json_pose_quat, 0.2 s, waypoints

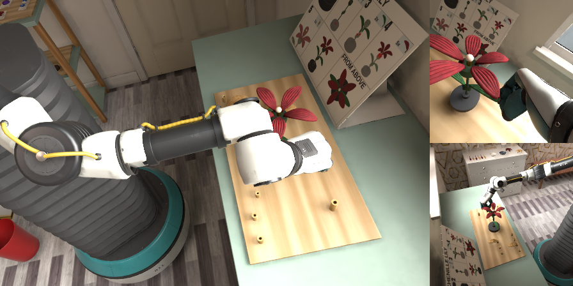R 483 -605 130, 14 22 -97, 97 -20 10, 0, tips 21 44 80, 17 47 124, 6 43 74, -10 40 66, -22 39 60. Base. Camera 201 -842 712, 23 55 -80, 81 -57 -16
{"arm": {"position": [0.483, -0.605, 0.130], "rotation": [0.040, -0.765, -0.630, -0.126], "gripper": 0.000, "thumb": [0.021, 0.044, 0.080], "index": [0.017, 0.047, 0.124], "middle": [0.006, 0.043, 0.074], "ring": [-0.010, 0.040, 0.066], "little": [-0.022, 0.039, 0.060]}, "base": [0.000, 0.000, 0.000]}

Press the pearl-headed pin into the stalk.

{"arm": {"position": [0.479, -0.603, 0.129], "index": [0.017, 0.048, 0.125]}}
